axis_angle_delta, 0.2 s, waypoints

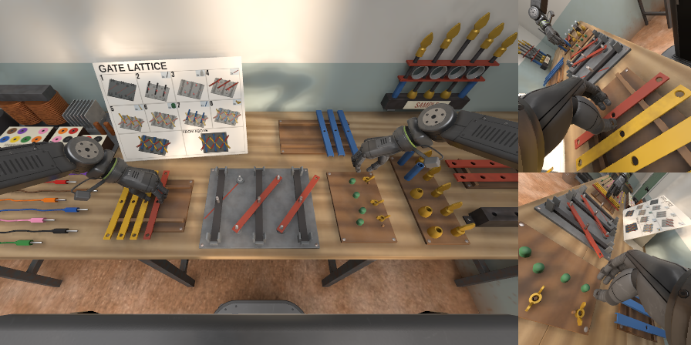R 499 -304 83, 0 0 -100, 18 98 0, 16, tips 13 25 104, 20 54 106, 5 54 105, -8 34 55, -18 33 50. L 422 298 43, 0 0 -100, 0 100 0, 23, tips 13 -21 105, 20 -57 105, 6 -57 105, -8 -34 55, -18 -33 50. Base. Head 0 55. Camera 126 0 596, 57 0 -82, 0 -100 0

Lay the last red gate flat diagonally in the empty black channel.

right position: 0.0 0.0 0.0; gripper: 1.6; thumb: 0.0 0.0 0.0; index: 0.0 -0.1 -0.1; middle: 0.0 -0.1 0.0; ring: 0.0 0.0 0.0; little: 0.0 0.0 -0.1
left position: -0.1 0.0 -0.4; thumb: 0.0 0.0 0.0; index: 0.0 0.0 0.0; middle: 0.0 0.1 0.0; little: 0.0 0.0 0.0
base: 0.0 0.0 0.0
